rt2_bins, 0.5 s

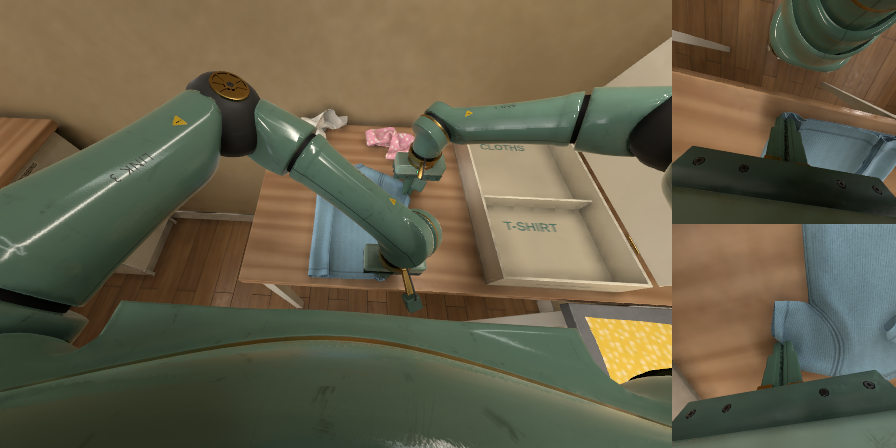R 509 -174 15, 0 -1 -100, 1 100 -1, 2. L 274 -101 15, 1 -1 -100, 0 100 -1, 2. Base. Head 3 64. Camera 136 3 531, 44 3 -90, 6 -100 0

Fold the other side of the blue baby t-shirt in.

0 129 151 169 120 127 128 249 129 137 142 90 127 128 251 128 128 128 128 128
